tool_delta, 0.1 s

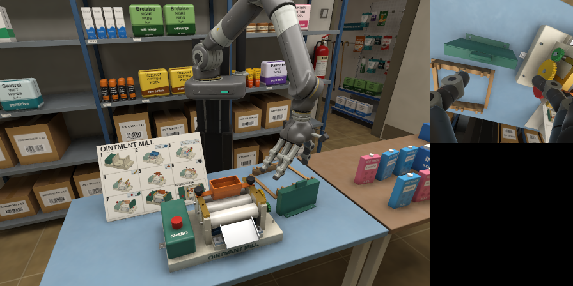R 272 445 736, -2 100 -1, -83 -2 -56, 102, tips 0 -64 176, 30 124 157, 0 61 178, -30 125 157. Base. Camera 664, -1 43 90, 100 3 0

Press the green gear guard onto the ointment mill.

R507463512501500516501t500500500i500499500m500500500r500499500 B500500500
